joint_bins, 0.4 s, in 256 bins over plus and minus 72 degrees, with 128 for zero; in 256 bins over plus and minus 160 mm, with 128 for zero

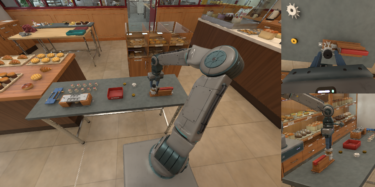R joints 52 37 62 103 -37 63 -166, 546 -62 113, 0 0 -100, 16 -99 0, 43. Torso joints 467. Base. Camera 2 137 637, 66 -11 -74, -16 -99 0

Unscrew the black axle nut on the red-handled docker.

125 125 123 128 132 126 145 99 128 128 128 128
